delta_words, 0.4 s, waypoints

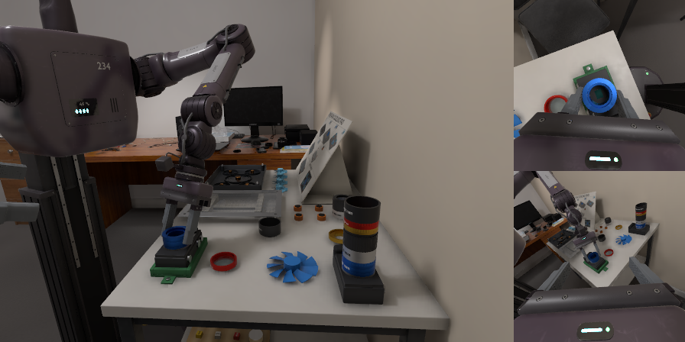R -310 111 349, 65 35 67, 64 22 -74, 110. L -187 299 568, -23 90 -36, -85 0 53, 57. Base. Camera 1166, -1 27 96, 100 4 0

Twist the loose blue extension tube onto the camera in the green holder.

R right 0 tipaway 0 L left 1 tipaway 0 open 20 B500500500
